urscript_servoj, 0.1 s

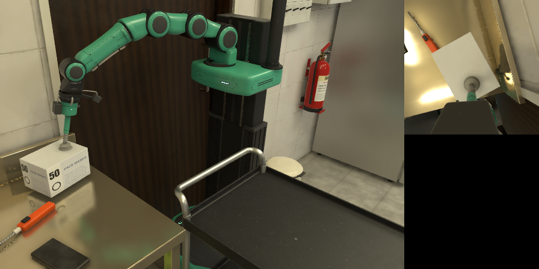R joints 11 69 2 48 0 47 0, 706 -123 118, 22 -4 -97, -18 -98 0, 0. Torso joints 861. Camera 1175 915 702, -67 -60 -44, -68 74 3
servoj([0.1897, 1.2028, 0.0396, 0.8457, -0.0010, 0.8284, -0.0051])
rq_move(255)
set_torso([0.861])

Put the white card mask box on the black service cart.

servoj([0.1909, 1.0732, 0.0754, 0.9653, 0.0012, 0.7949, -0.0076])
